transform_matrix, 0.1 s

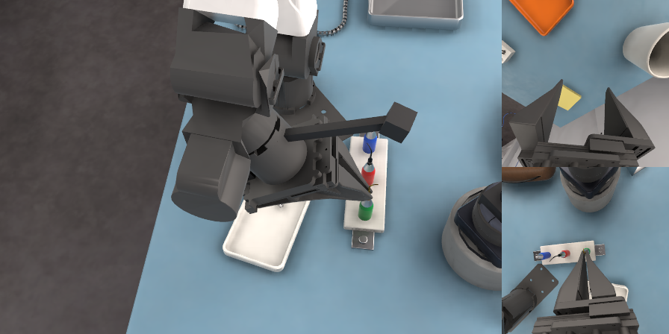R 94 -105 908, -40 29 -87, 58 81 0, 4. L 397 296 959, -3 2 -100, 0 100 2, 75. Camera 334 140 1470, -24 -50 -83, -85 52 -7
right matrix: -0.706 0.583 -0.401 0.094 0.505 0.812 0.291 -0.105 0.496 0.003 -0.868 0.908; gripper: 0.004
left matrix: -1.000 -0.002 -0.031 0.397 -0.003 1.000 0.021 0.296 0.031 0.021 -0.999 0.959; gripper: 0.075

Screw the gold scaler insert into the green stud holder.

right matrix: -0.564 0.766 -0.309 0.093 0.662 0.643 0.385 -0.106 0.493 0.013 -0.870 0.908; gripper: 0.000
left matrix: -1.000 -0.001 -0.031 0.397 -0.002 1.000 0.020 0.296 0.031 0.020 -0.999 0.959
